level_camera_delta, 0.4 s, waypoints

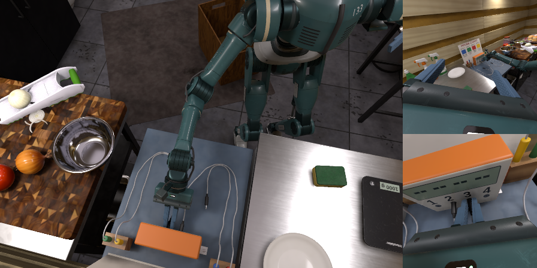R -106 870 105, -18 61 -77, -97 0 22, 11. L 529 517 464, -77 7 -63, -56 39 73, 110. Base. Camera 920, -1 90 43, 100 1 0

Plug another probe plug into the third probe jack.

R502500501500499500510 L500500500 B500500500
